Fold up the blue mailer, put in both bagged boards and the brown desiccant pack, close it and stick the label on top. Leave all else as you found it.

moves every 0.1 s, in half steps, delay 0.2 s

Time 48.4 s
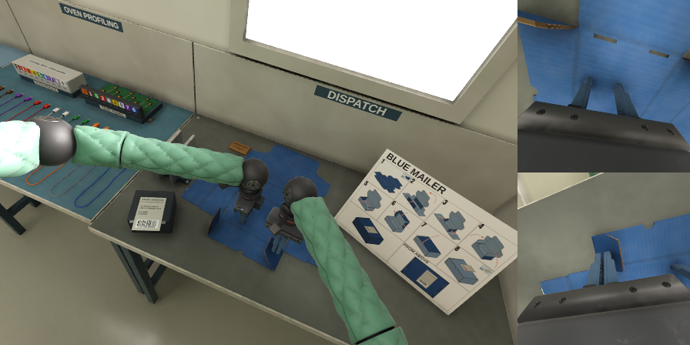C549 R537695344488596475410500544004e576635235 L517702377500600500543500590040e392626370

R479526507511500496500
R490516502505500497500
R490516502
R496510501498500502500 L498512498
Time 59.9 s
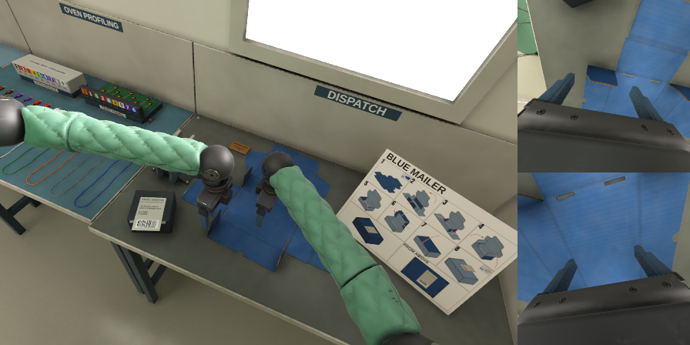C549 R532692376500600500456500410105e575620257 L492682366500600500544500590100e366619375

R502526498 L500530498
R501554496 L500562498
R501552494 L502568500
R500532498 L503550505
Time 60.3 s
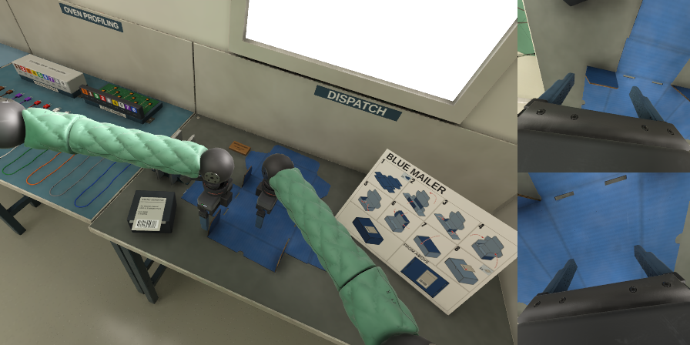C549 R533698376500600500456500410105e573622257 L492689365500600499544500590100e366621374

R500520498 L504526509
R499512496 L506502511
R499518496 L508486510
R499522496 L508476510
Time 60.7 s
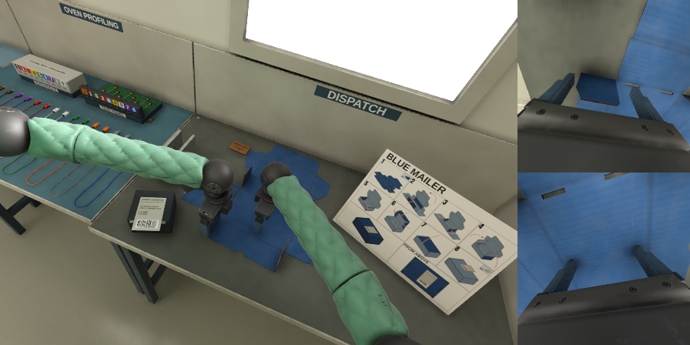C549 R533702376500600500456500410105e572624257 L493695368500600500544500590100e367624372

R499524496 L509468514
L510464520e519480512
L514464528
L517466533
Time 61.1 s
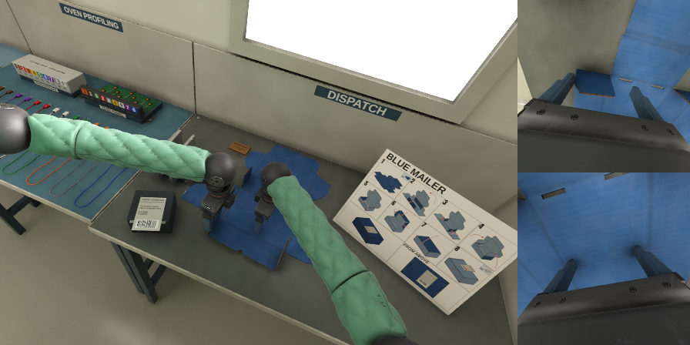C549 R533702376500600500456500410105e571624258 L494690370500600499544501590101e369621374

L521472539
L519478543
L519486543
L520490545
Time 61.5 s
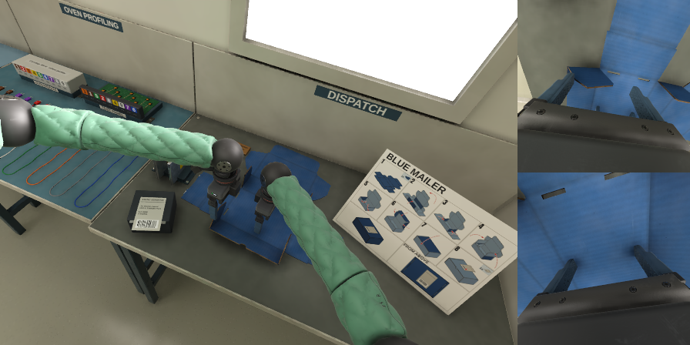C549 R533702376500600500456500410105e571624258 L498684377500600498544501590101e373618376

L519500543
L519506541
L516512537
L515518532504500499495
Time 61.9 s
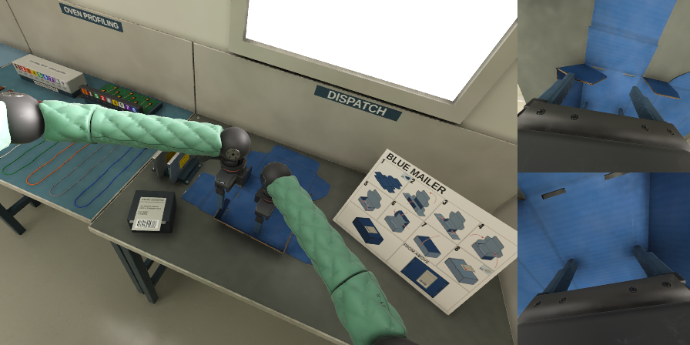C549 R533702376500600500456500410105e571624258 L503683387500600498544502590101e377616377

L511520524
R499516496 L508520517
R499480496
R499438496 L498510500
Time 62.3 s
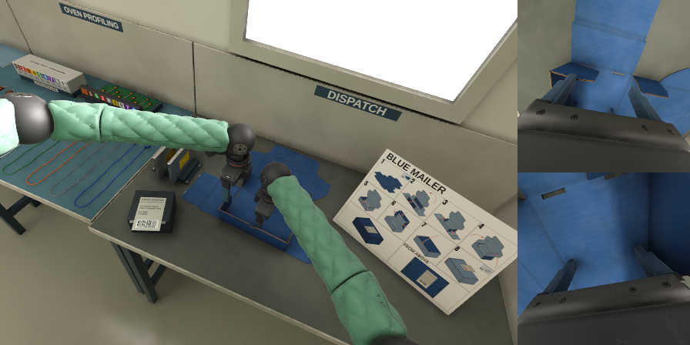C549 R533702376500600500456500410105e571624258 L505685392499600498544502590095e381616377

R500396498e522458510
R496390493500500500500
R488418474493500504500
R483460457487500507500
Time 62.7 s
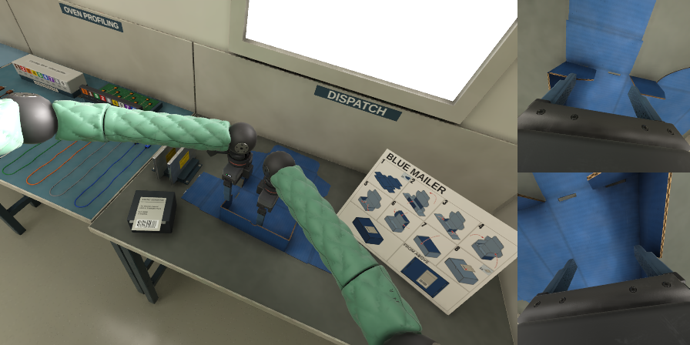C549 R532684375500600500456500410105e577617257 L506685393500600498544502590095e380616377

R483494457491500504500
R485516466
R492544481
R499566494
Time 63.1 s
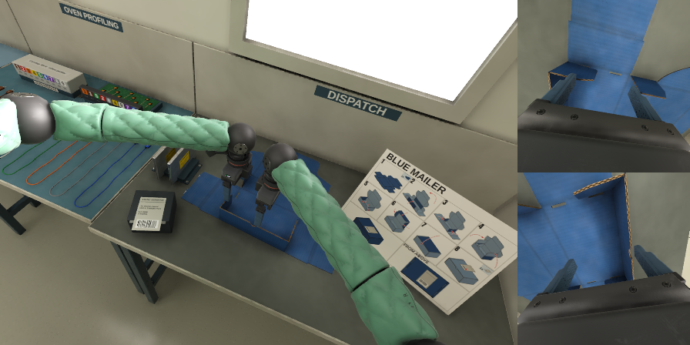C549 R529683368497600494456494410105e579617254 L505685393500600499544501590095e380616377

R500572502
R504562507
R503548505
R503532503
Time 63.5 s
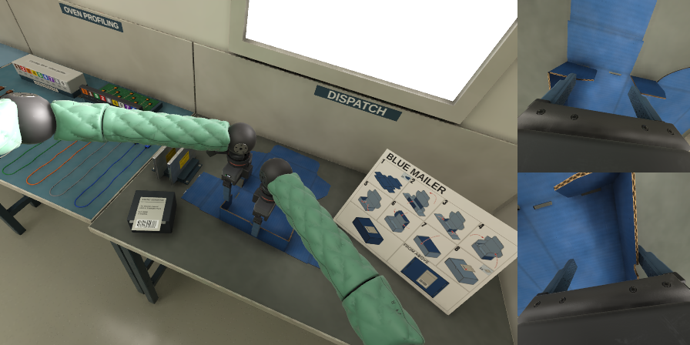C549 R530698368497600494456493411105e575623254 L506685393500600499544501590095e380616377

R502518502
R500518500 L500504498
R500518500e487504515 L510478518
R500524498 L522452544
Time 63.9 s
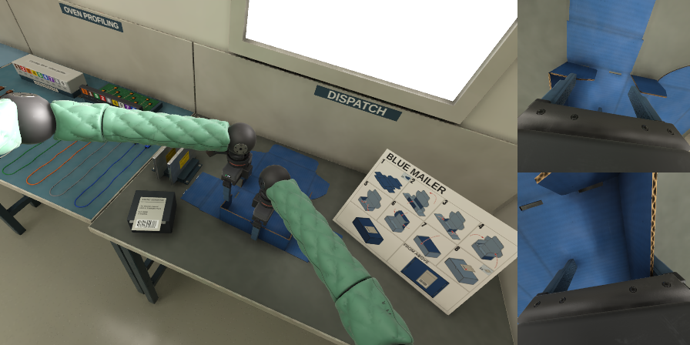C549 R530701369497600494456494411104e574625254 L505685393500600499544501590096e381616377

L537458578e559468510
R500522498 L544490593500500500504
L541510579
L528520553
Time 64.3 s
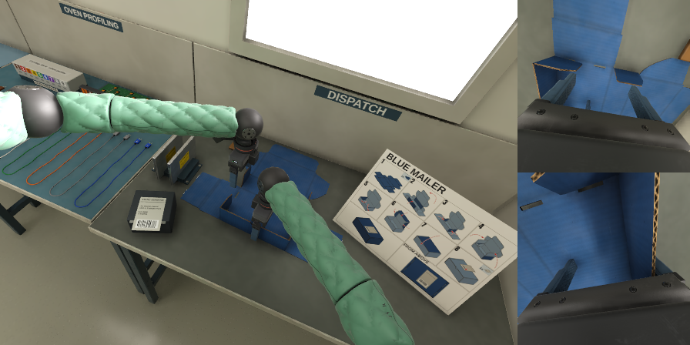C549 R530702369499600497456497410103e574625254 L513679409500600499544501590096e390611378

L509514525
L501504506
hold
hold
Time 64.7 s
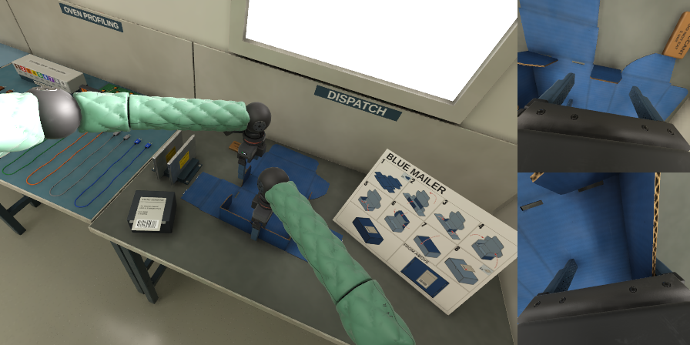C549 R530702369499600498455498410104e574625254 L516682414500600499544501590100e395611378

L498498500
hold
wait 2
L496532501500498500500
L495564503500496500500
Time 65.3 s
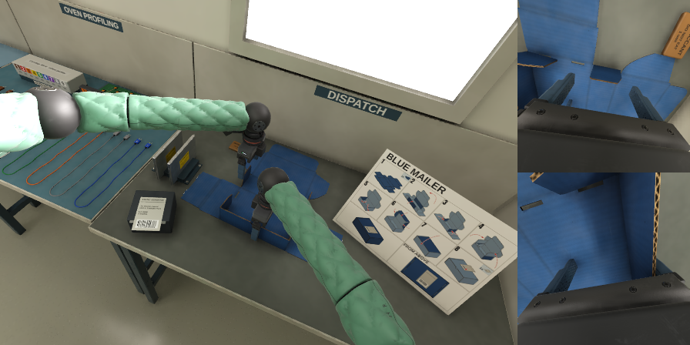C549 R530702369499600498455498410104e574625254 L516682414500600500544500590100e395611378

L494570499
L495552495
L495526487
L493504485
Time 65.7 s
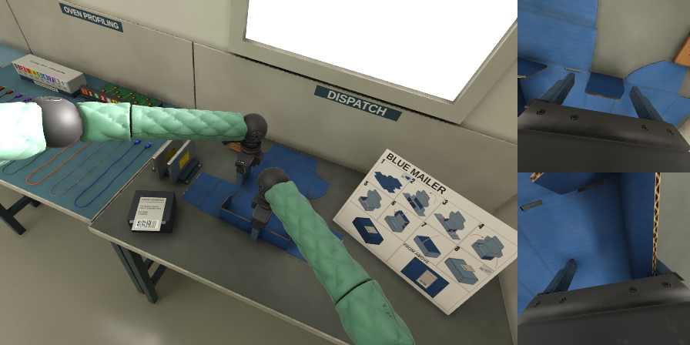C549 R530702369499600498455498410104e574625254 L515695414500600499543501590100e397616375

L493484485e500494502
L493474485e501490504
L490468484e497490505
L489466478
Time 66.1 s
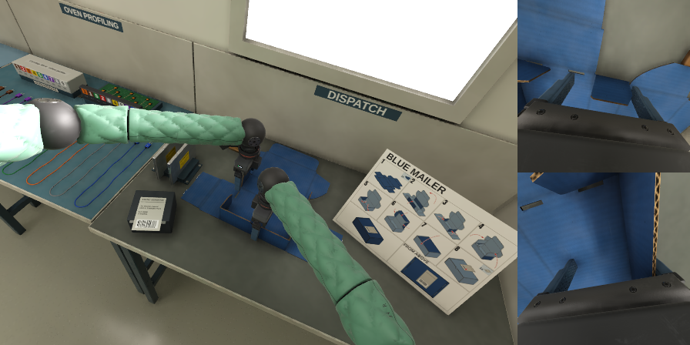C549 R530702369499600498455498410104e574624254 L514692411500600500543500590101e394616375

L485466470
L484468465498500500491
L482474463
L481482461497500503484
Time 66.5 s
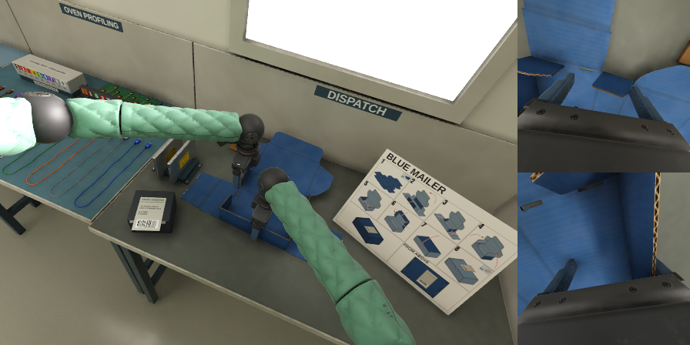C549 R530702369499600498455498410104e574624254 L512686407501600501543499590101e389614377

L481490459497500503500
L481496461496500501494
L481502461
L481508461
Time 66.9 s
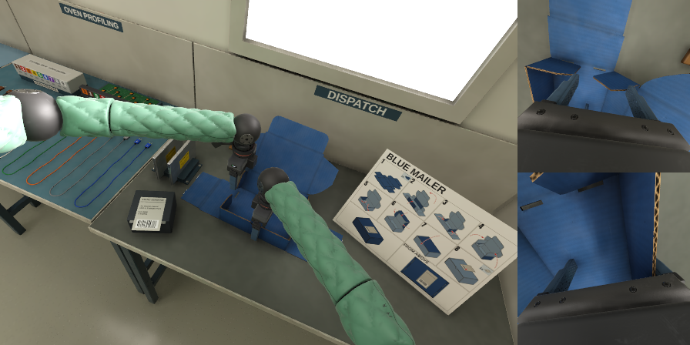C549 R530702369499600498455498411104e574624254 L508682400501600501543499590080e383614377

L482514463
L483518467497500503496
L486522472
R500512498 L489524478497500503484
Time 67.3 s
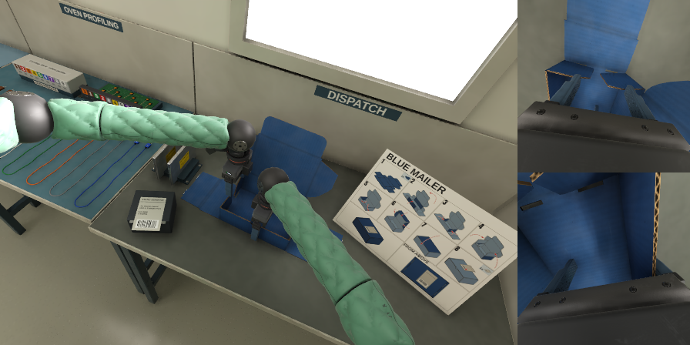C549 R530702369499600498455498411104e574624254 L505683393501600501543499590076e380616377

R498468498491498504500 L493520485
R499416496493498504495
R507376492497506503500
R521380481498522500477
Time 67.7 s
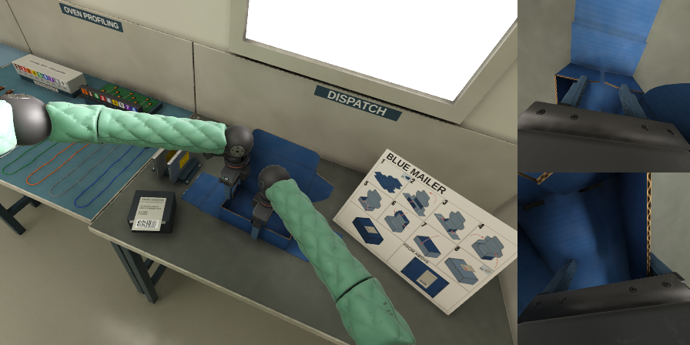C549 R530695370498600495456495410105e575622254 L504685391500600500542500591059e378617376

R554404468500546498500e534468476
R590428460500566498482e539476455
R609454454499576496500e537488443 Le514502499
R615470453501578496483e531494442
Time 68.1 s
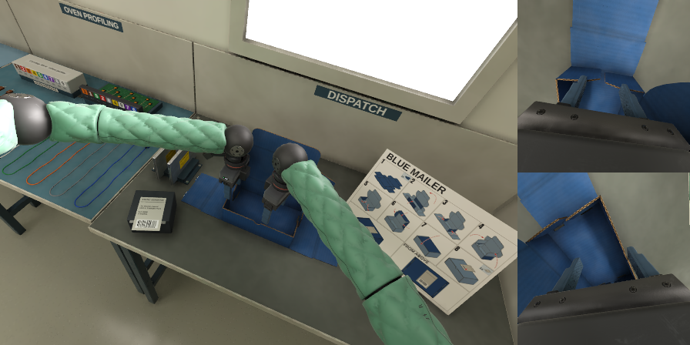C549 R541674364498600496431495428063e584614246 L504685391500600500542500591060e378617376

R615494455501578496500e524502442
R613518455501576496485
R605542457501572494500
R600560460501568494487
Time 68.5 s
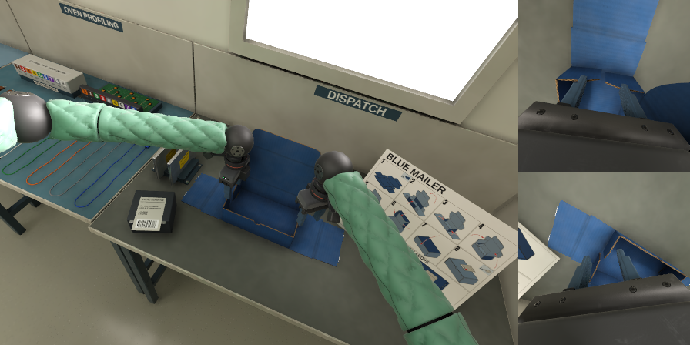C549 R569674354499600498401499484031e591614231 L504685391500600499543501591060e378616377

R591572464501564494500
R587580465503562495489
R581588466503562495500e486532484
R571588470501558496500e483532497
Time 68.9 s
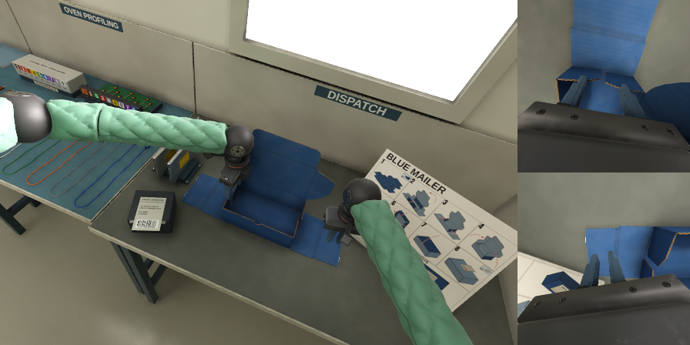C549 R589691346502600498405502532004e591620221 L504685391500600499543501590060e378616377

R540566485501536496500e482526512
R513546493
R496516501
hold
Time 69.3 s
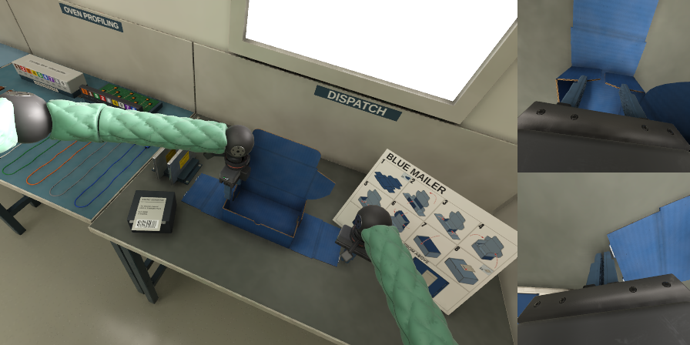C549 R597703343503600498415503552004e589625219 L504685390500600499543501590060e378616377

R496506499
hold
R498504502
R510492516500494500500
R521482532500488498500
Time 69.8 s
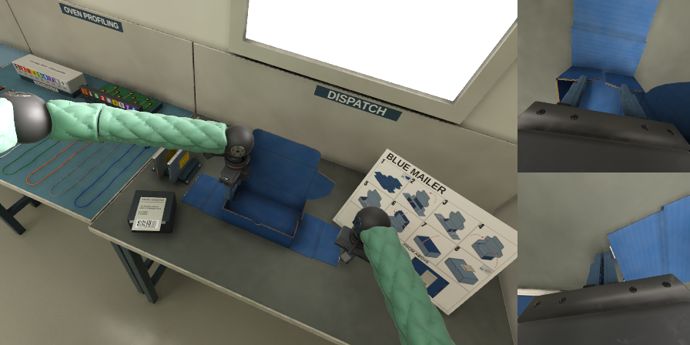C549 R597703343503600499415503552004e589625219 L504685390500600499543501590060e379616377

R516492527500490498500
R504510511
R496514499
hold
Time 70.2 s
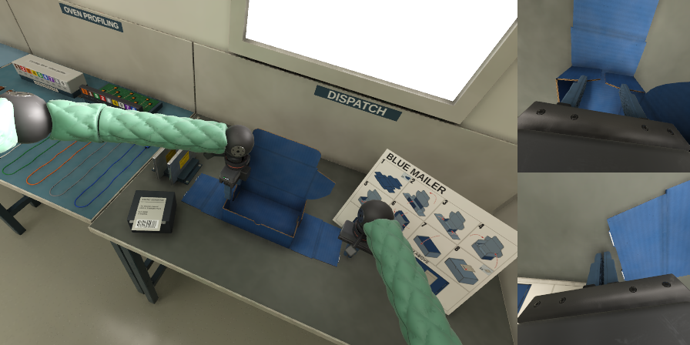C549 R600703348503600498412504547003e588624224 L504685391500600499543501590060e378616377

hold
R488506501
R480504504
R473504508
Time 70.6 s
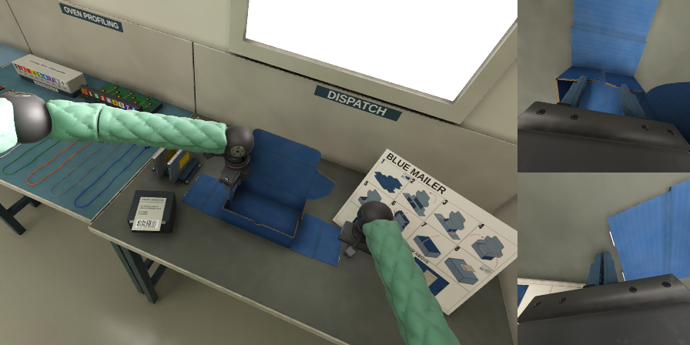C549 R600703348504600498412504547003e588624224 L504685390500600499543501590060e379616377

R471502508498500502500
R477496505489500506500
R486488503478500511500
R489474504470498515500
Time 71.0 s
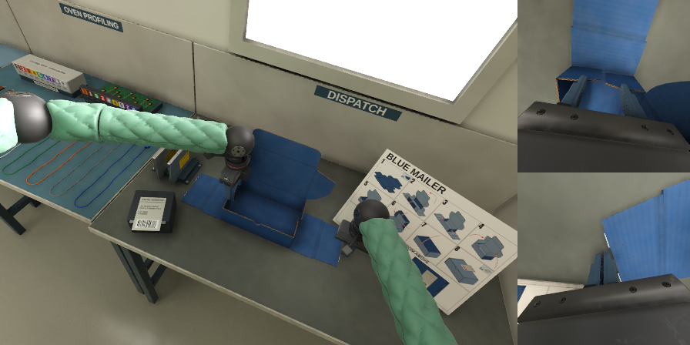C549 R597703349502600495412504547003e587624227 L504685390500600499543501590059e378616377

R485458505471496516500
R479444507479490517500
R473430510489482517500
R462420514506478509500e506474519
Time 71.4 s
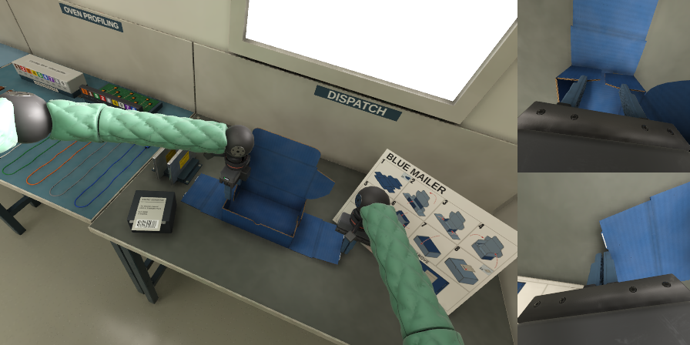C549 R596698349494597477411505544003e585621238 L504685390500600499543500590059e378616377

R455414518520482500519
R451418519527490492500
R449428519529500492540
R447454520529508502530
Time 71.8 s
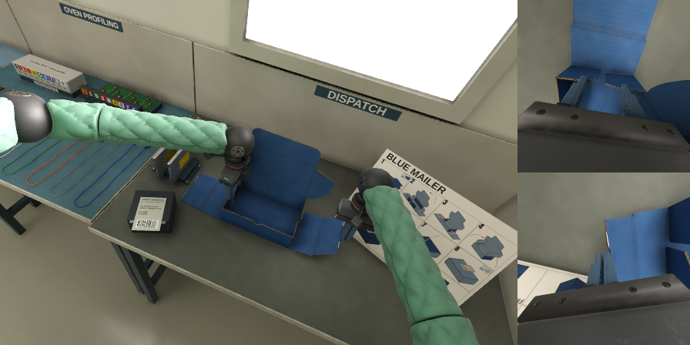C549 R589682353494598483405500532007e589616234 L504685390500600500543500590060e378616377

R445482518527512513535
R445500520521510522500
R445510520514504526528
R446516524509500525500
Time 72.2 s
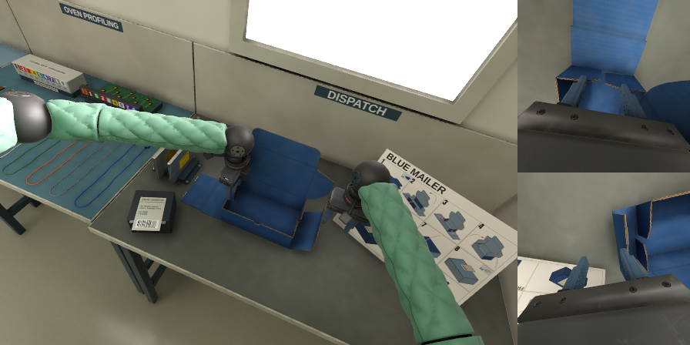C549 R578674357490599503408490537075e589620228 L504685390500600499543501590060e378616377

R443520531509500523500e473528528
R438524534508500519500
R438530534505500513496
R444536533504500507500
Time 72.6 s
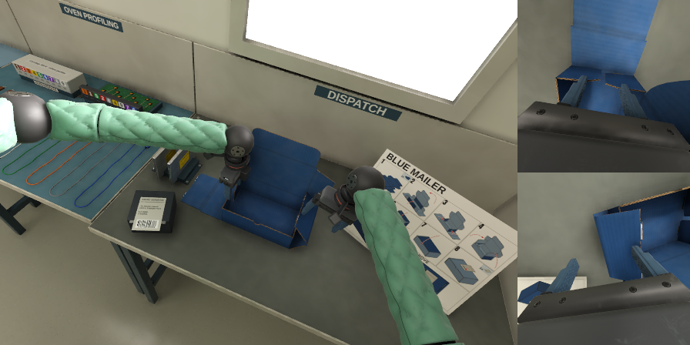C549 R565679364472595511412469536097e585627230 L504685390500600499543501590060e378616377

R455536528504502501474
R464530522510506492500
R475520518519508484493
R490518510523510475500
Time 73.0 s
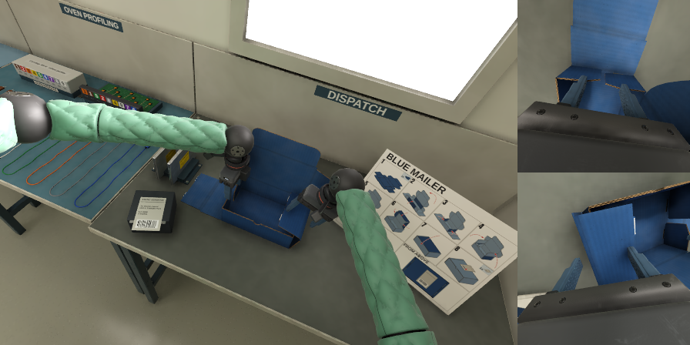C549 R556686369469594514413466535071e579632234 L504685390500600499543501590059e378616377

R501526506523510466490
R507530503523508462500
R509528502523506462491
R510524500522506467500
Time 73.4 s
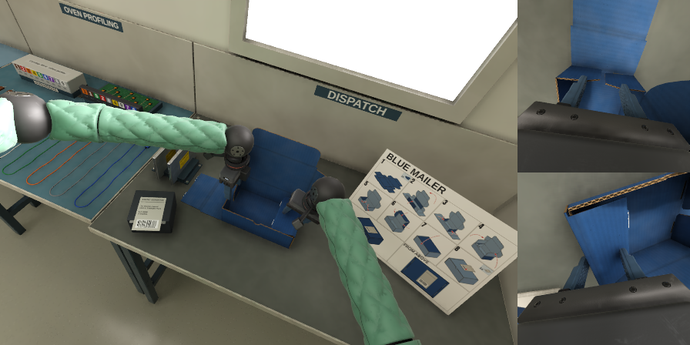C549 R554691372490594531410478537055e579635228 L504685390500600499543500590060e378616377

R510524500518504472480
R515516495513502475500e497506497
R511510496508500480490
R517508492501500487480
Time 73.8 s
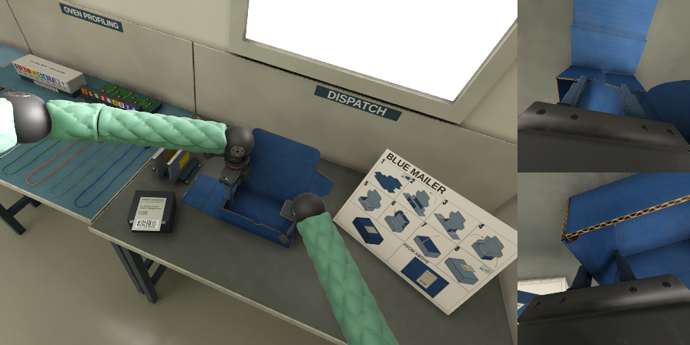C549 R557695372513589544408494538027e579638224 L504685390500600499543500590060e379616377

R519510492
R517512492
hold
hold
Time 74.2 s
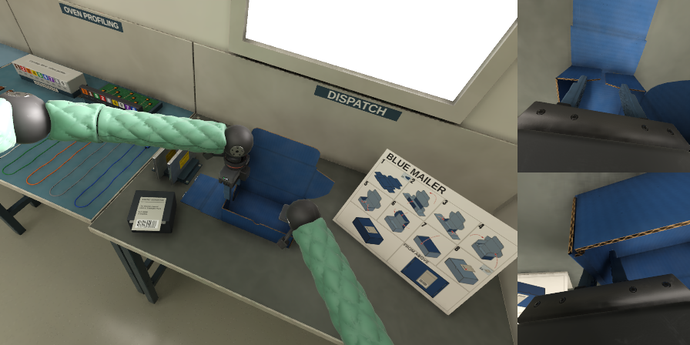C549 R558695371516586548407496537020e579638222 L504685390500600499542501591060e379616377

hold
hold
hold
hold
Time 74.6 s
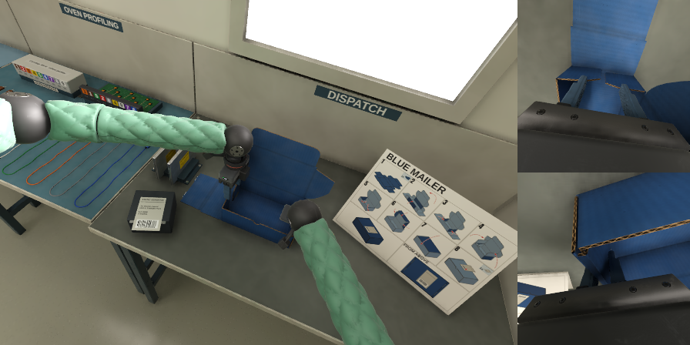C549 R558695371516586548407496537017e579638222 L504685390500600499542500591060e379616377

hold
hold
hold
hold
